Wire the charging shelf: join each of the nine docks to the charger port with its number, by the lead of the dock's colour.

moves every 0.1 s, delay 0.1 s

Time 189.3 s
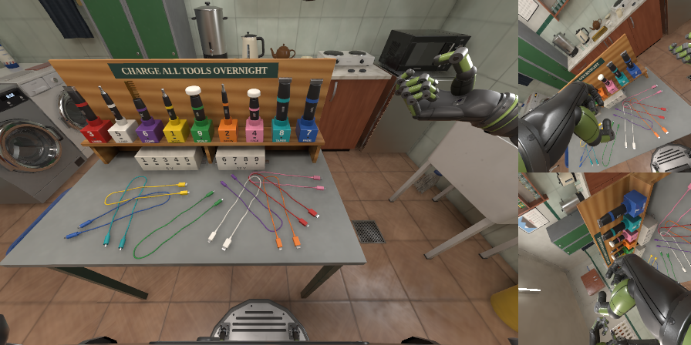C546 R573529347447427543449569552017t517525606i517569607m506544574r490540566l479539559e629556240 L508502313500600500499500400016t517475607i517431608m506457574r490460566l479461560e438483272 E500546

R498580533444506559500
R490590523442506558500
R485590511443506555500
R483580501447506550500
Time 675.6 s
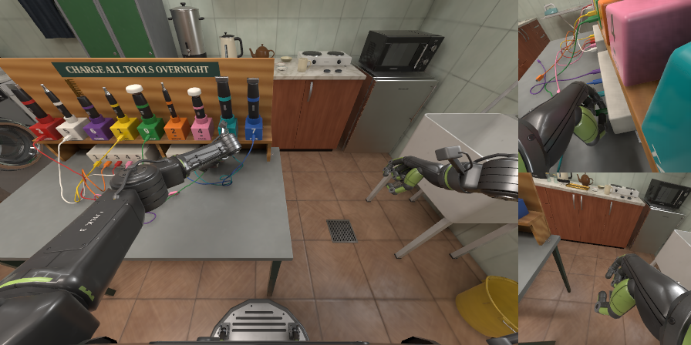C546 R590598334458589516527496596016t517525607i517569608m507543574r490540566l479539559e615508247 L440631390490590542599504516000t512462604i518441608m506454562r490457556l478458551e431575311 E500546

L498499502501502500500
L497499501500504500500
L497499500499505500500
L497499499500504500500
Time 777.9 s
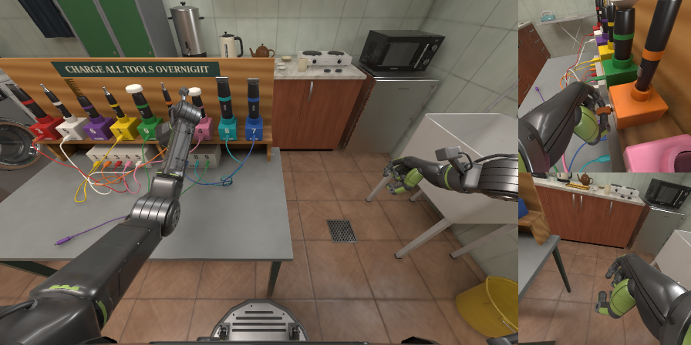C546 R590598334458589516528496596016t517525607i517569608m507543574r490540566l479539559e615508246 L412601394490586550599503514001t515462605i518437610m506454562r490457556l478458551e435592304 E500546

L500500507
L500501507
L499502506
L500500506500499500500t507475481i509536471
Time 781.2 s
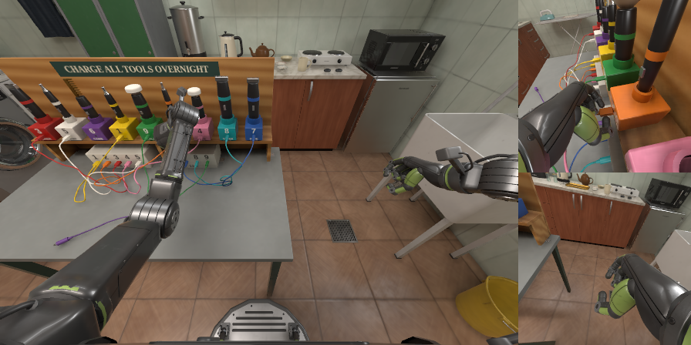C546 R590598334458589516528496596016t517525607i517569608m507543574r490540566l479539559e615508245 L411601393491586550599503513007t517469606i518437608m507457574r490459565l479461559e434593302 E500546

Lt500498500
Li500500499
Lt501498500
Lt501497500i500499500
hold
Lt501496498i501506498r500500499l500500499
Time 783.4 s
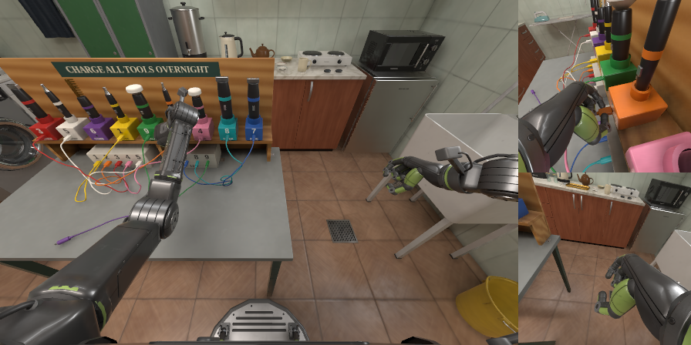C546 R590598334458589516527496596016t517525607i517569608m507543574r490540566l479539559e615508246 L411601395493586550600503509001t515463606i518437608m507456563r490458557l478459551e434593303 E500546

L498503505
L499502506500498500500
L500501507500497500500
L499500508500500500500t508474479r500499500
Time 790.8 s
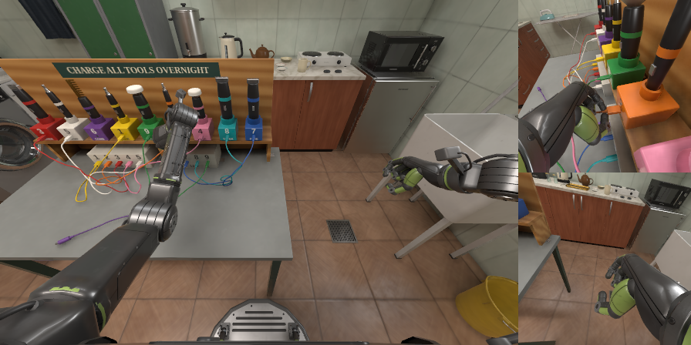C546 R590598334458589516527496596016t517525607i517569608m507543574r490540566l479539559e615508247 L411601391491587549599502513000t516462607i518443609m507455563r490458556l478458551e433595303 E500546

hold
hold
L498496510
L498497506
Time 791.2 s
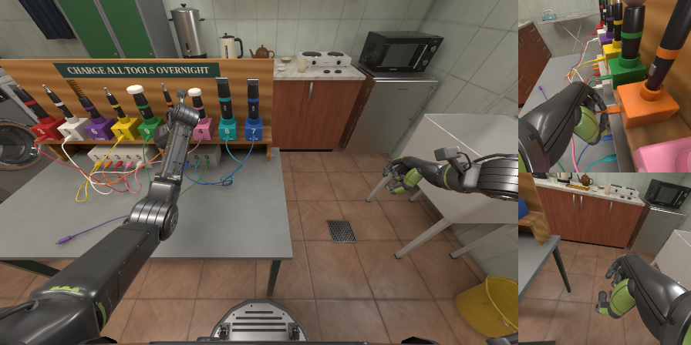C546 R590598335458589516527496596016t517525607i517569608m507543574r490540566l479539559e615508248 L411601392491586550599503514000t516462607i518443609m507455563r490458556l478458551e433595303 E500546

L498498502
L499499499
L499499498
L499499498
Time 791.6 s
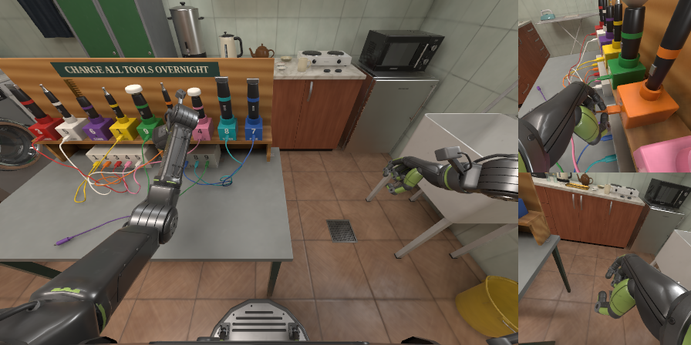C546 R590598334458589516528496596016t517525607i517569608m507543574r490540566l479539559e615508245 L411601389491586551599503513000t516462607i518443609m507455563r490458556l478458551e433597300 E500546

Li508532471r500499500
hold
hold
L499499498t506473477i508529475m500501501l500500501
Lt503485488i504517488m500501505r500502504
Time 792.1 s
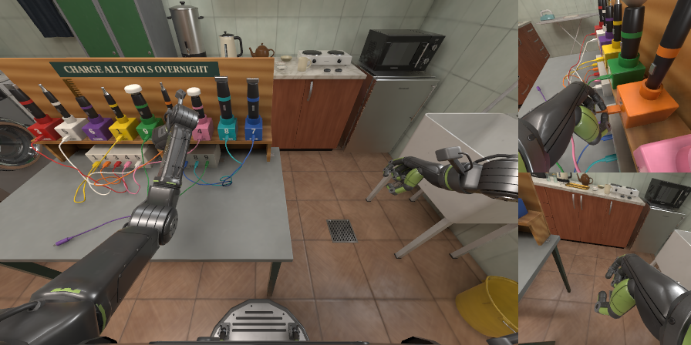C546 R590598334458589516527496596016t517525607i517569608m507543574r490540566l479539559e615508245 L411601389491586551599503513000t517462607i518443609m507455563r490457556l478458551e433597300 E500546

L500499498t501500498i500499497m499502510r500503508l501502504
L500498497t501508499i499492499m499500508r500502506l501503507
L501493495t501508499i499490499m500500505
L501488492t500507500i499493500m500500502r500500502
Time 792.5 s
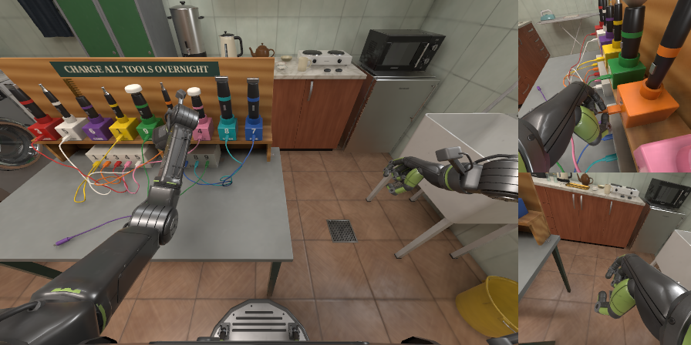C546 R590598333458589516527496596016t517525607i517569608m507543574r490540566l479539559e615508245 L412601389491586551599503513003t518466606i518440607m506456572r490460563l479461556e433597300 E500546

L500488486t499508501i499493500m500500502r500500502l500500502
L499491478t499505500m500500502r500500502
L499492468r500500502
L498492460500501499500i500499500e488518484
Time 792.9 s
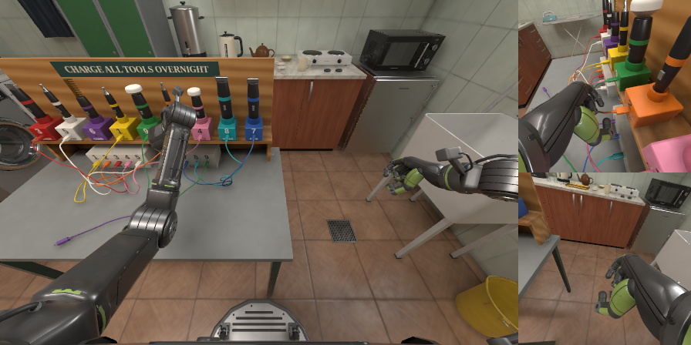C546 R590598334458589516527496596016t517525607i517569608m507543574r490540566l479539559e615508245 L412596381491586551599503513016t517475606i517431607m506456574r490460565l478461559e431601297 E500546

L497493458499506500500
L497494461499511500500
L498497471499515500500
L498499480499518500500e496515483
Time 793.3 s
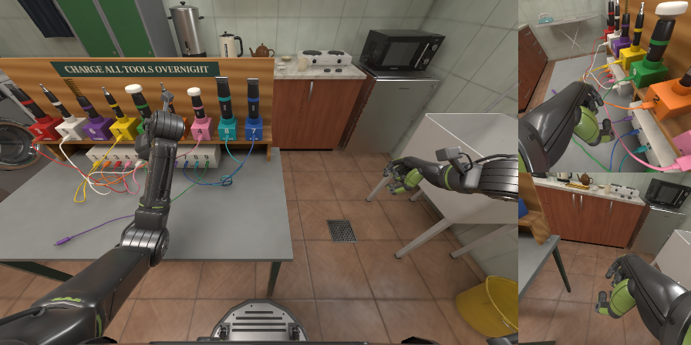C546 R590598334458589516527496596016t517525607i517569608m507543574r490540566l479539559e615508245 L412593365497586551600503502017t517475606i517431607m506456574r490460566l478461559e424610288 E500546

L498499484499518500500e498513485
L498499485499518500500
L498499485499519500500
L498499485499519500500
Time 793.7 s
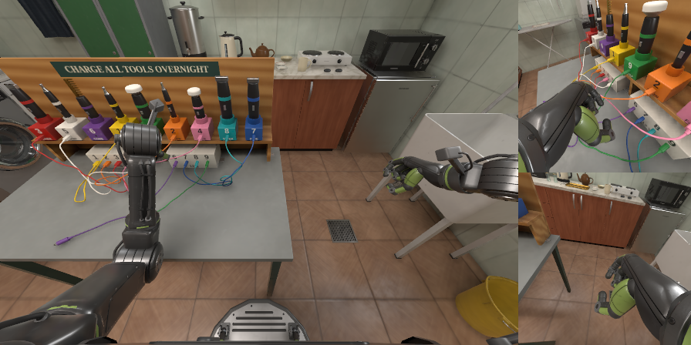C546 R590598334458589516527496596016t517525607i517569608m507543574r490540566l479539559e615508245 L412593358510587549596503474017t517475606i517431607m506456574r490460566l478461559e421614281 E500546

L498499485500518500500
L498500486500518500500
L498500486499519500500e480502485
L498499486499519500500e479501485
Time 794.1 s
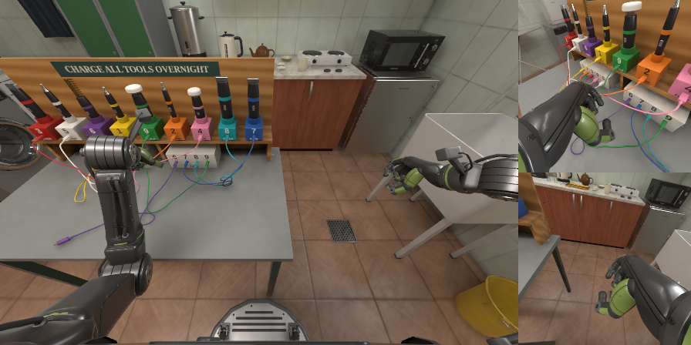C546 R590598334458589516527496596016t517525607i517569608m507543574r490540566l479539559e615508246 L412593352523587544585504448017t517475606i517431607m506456574r490460566l478461559e415617275 E500546

L497499485500519500500
L498499485500518500500
L499499486500518500500
L499499486499519500500
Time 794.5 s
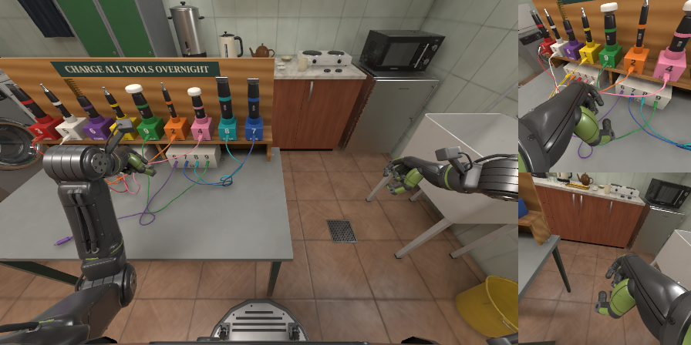C546 R590598334458589516527496596016t517525607i517569608m507543574r490540566l479539559e615508246 L412593345534587535567504426017t517475606i517431607m506456574r490460566l478461559e410617269 E500546

L499499486500519501500e479496486
L499499486500518501500e470493479
L498499486500517500500e471491480
L499499488500516500500e476491482
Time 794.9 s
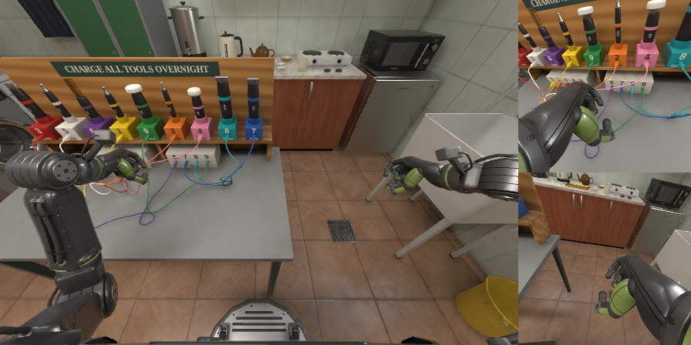C546 R590598334458589516527496596016t517525607i517569608m507543574r490540566l479539559e615508246 L412593339540588524543505410017t517475606i517431607m506456574r490460566l478461559e399615262 E500546

L500500491500512500500e482492487
L500499493500508500500e488494491
L500499496500504500500e494497495
hold
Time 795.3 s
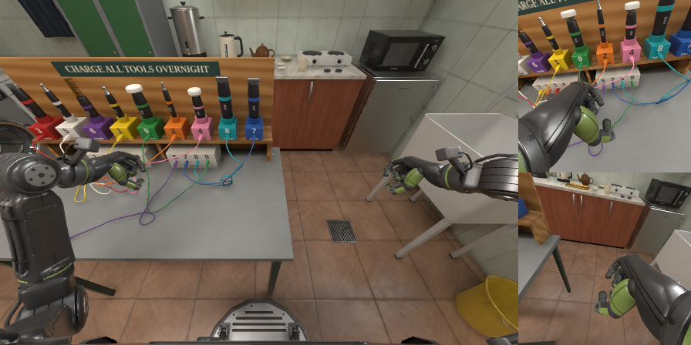C546 R590598334458589516527496596016t517525607i517569608m507543574r490540566l479539559e615508246 L412593335543589517528505404017t517475606i517431607m506456574r490460566l478461559e393612257 E500546

hold
hold
hold
L500500500
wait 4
R502499501501500499500
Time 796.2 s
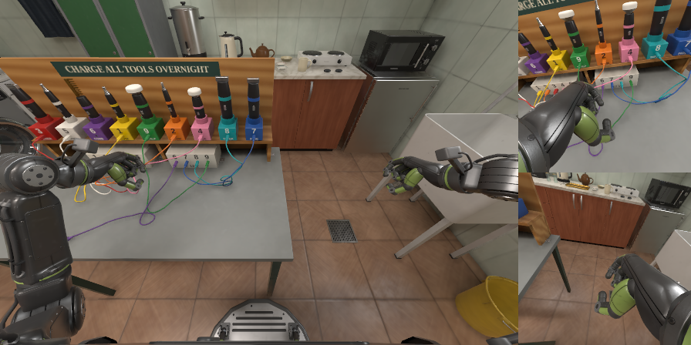C546 R590598334458589516527496596016t517525607i517569608m507543574r490540566l479539559e615508246 L412593335543589517528505404017t517475606i517431607m506456574r490460566l478461559e393612257 E500546

R505498504502501498500
R509498507503503496500
R513499508503503495500e511516493
R516499509503504494500e513520491
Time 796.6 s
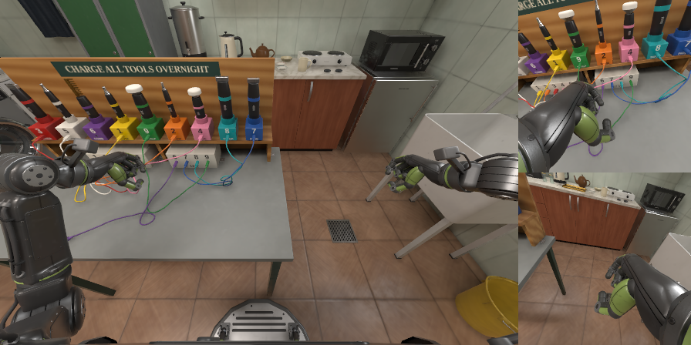C546 R595598337463591520530491595016t517525607i517569608m507543574r490540566l479539559e619513244 L412593335543589517528505404017t517475606i517431607m506456574r490460566l478461559e393612257 E500546

R518501508502504493500e514525492
R518503507500504492500e516530490
R516505504497503493500e516536491
R513509500495501494500e515539492
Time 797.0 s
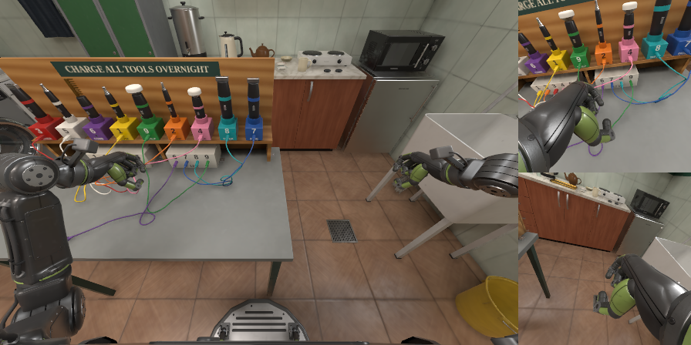C546 R603599340474594521534488593016t517525607i517569608m507543574r490540566l479539559e625525240 L412593335543589517528505404017t517475606i517431607m506456574r490460566l478461559e393612257 E500546

R508511497492498495500e513542495
R501513493489494497500e511545497
R493514489488490500500e508547498
R484512487488485502500e505548500
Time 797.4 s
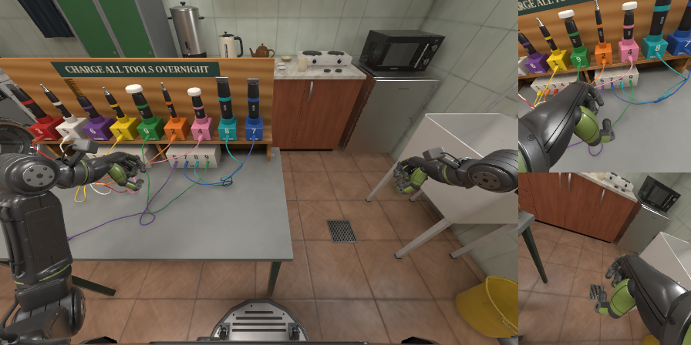C546 R604606336476597505526502596016t517525607i517569608m507543574r490540566l479539559e630545238 L412593335543589517528505404017t517475606i517431607m506456574r490460566l478461559e393612257 E500546

R477510484488480505500e501547505
R472505483490476507500e498545508
R468501482493472509500e495544510
R467496482496470511500e493541511
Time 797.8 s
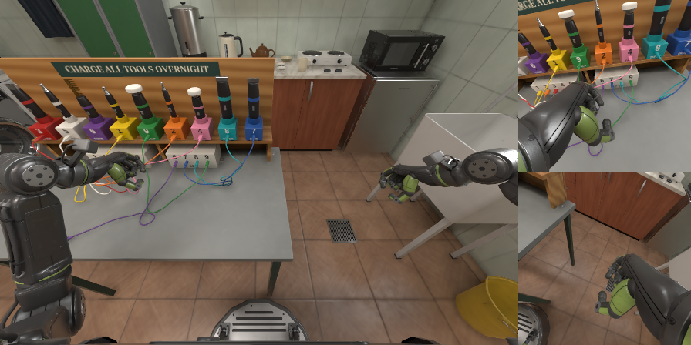C546 R591609329469593480490517598016t517525607i517569608m507543574r490540566l479539559e629565241 L412593335543589517528505404017t517475606i517431607m506456574r490460566l478461559e393612257 E500546

R468493481499469511500e491537512
R472490482502470511500e489535513
R476488484504472511500e489529513
R480489486505475511500e490523513
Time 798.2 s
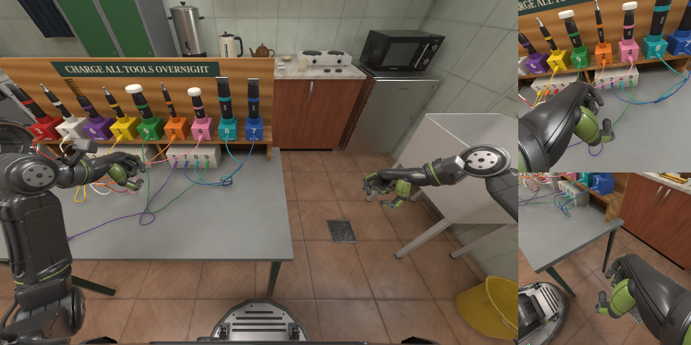C546 R579605321465588467446510583016t517525607i517569608m507543574r490540566l479539559e625579246 L412593335543589517528505404017t517475606i517431607m506456574r490460566l478461559e393612257 E500546

R484490488505479509500e491518511
R488492491504484507500e492514509
R493493494503490505500e494510506
R496496496502495503500
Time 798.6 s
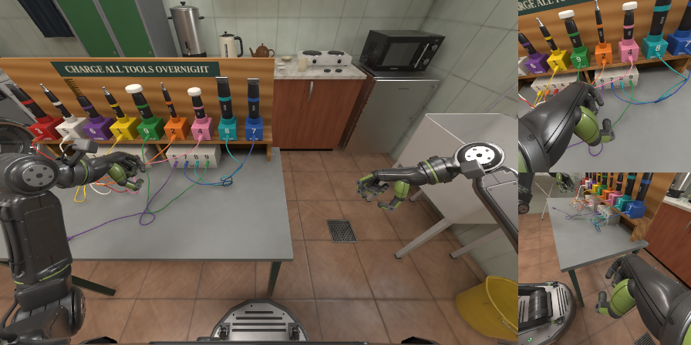C546 R573601317464586464426497567016t517525607i517569608m507543574r490540566l479539559e622586250 L412593335543589517528505404017t517475606i517431607m506456574r490460566l478461559e393612257 E500546

R498498498501498501500
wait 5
R499499499
hold
hold
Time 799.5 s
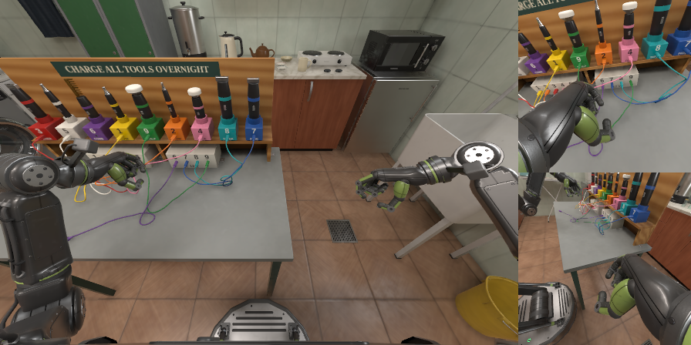C546 R573601316464586464425496566016t517525607i517569608m507543574r490540566l479539559e621586251 L412593335543589517528505404017t517475606i517431607m506456574r490460566l478461559e393612257 E500546

hold
B500502500
B500506500
B500511500
B500516500
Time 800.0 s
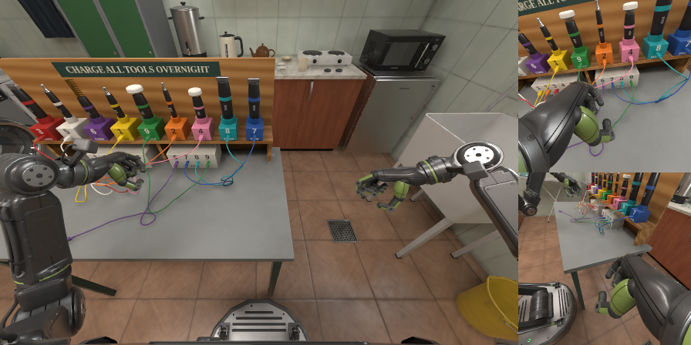C546 R572601316463586464425496566016t517525607i517569608m507543574r490540566l479539559e620586251 L412593335543589517528505404017t517475606i517431607m506456574r490460566l478461559e392612257 E500546

B500521500
B500526500
B500530500
B501535500
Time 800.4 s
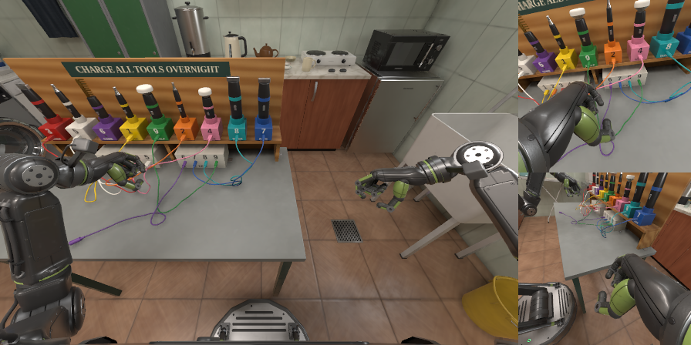C546 R572601316463586464425496566016t517525607i517569608m507543574r490540566l479539559e621586251 L412593335543589517528505404017t517475606i517431607m506456574r490460566l478461559e393612257 E500546

B501539499
B500543499
B500547500
B501551500
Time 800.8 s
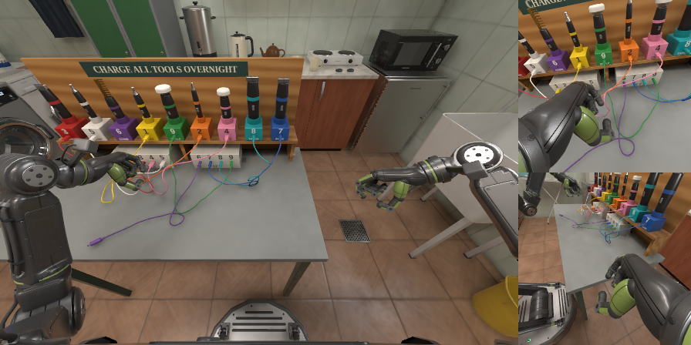C546 R572601316463586464425496566016t517525607i517569608m507543574r490540566l479539559e621586251 L412593335543589517528505404017t517475606i517431607m506456574r490460566l478461559e393612257 E500546

B501555500
B500558500
B500560500
B501563499
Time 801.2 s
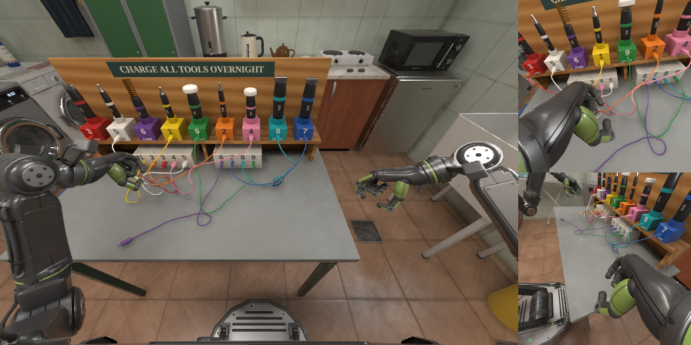C546 R573601316463586464425496566016t517525607i517569608m507543574r490540566l479539559e621586251 L412593335543589517528505404017t517475606i517431607m506456574r490460566l478461559e393612257 E500546

B501565499
B500567500
B500568500
B501570500
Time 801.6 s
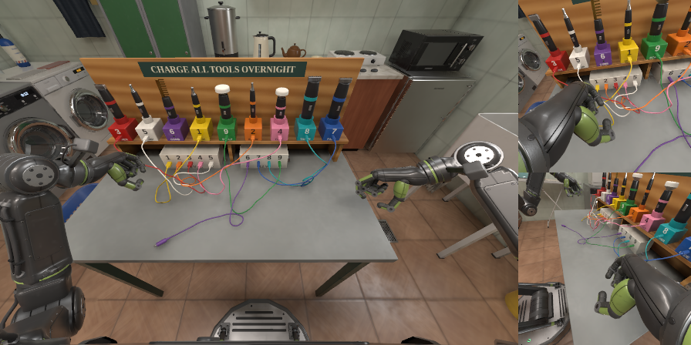C546 R573601316463586464425496566016t517525607i517569608m507543574r490540566l479539559e621586251 L412593335543589517528505404017t517475606i517431607m506456574r490460566l478461559e393612257 E500546

B501570499
B501571499
B501571499
B500571500
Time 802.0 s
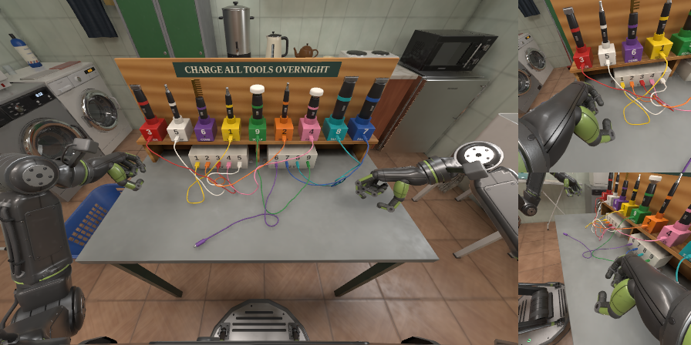C546 R573601316464586464425496566016t517525607i517569608m507543574r490540566l479539559e621586251 L412593335543589517528505404017t517475606i517431607m506456574r490460566l478461559e393612257 E500546

B500570500
B501569500
B501568500
B500566500
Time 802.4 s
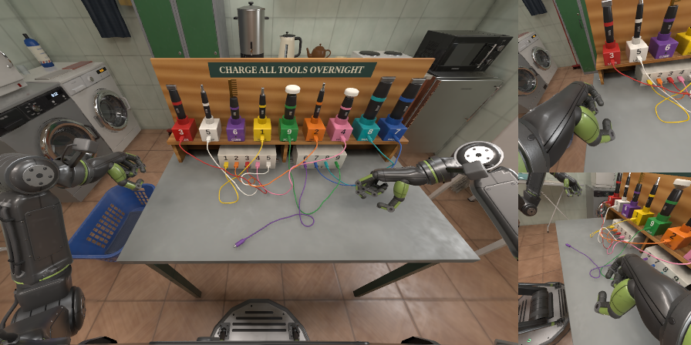C546 R573601316464586464425496566016t517525607i517569608m507543574r490540566l479539559e621586251 L412593335543589517528505404017t517475606i517431607m506456574r490460566l478461559e393612257 E500546

B500563499
B501562499
B501559500
B500556500
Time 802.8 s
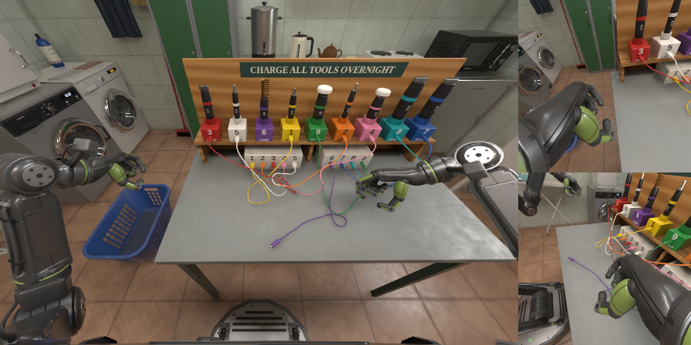C546 R573601316464586464425496566016t517525607i517569608m507543574r490540566l479539559e622586251 L412593335543589517528505404017t517475606i517431607m506456574r490460566l478461559e394612257 E500546

B500552500
B501549499
B501545500
B500541500
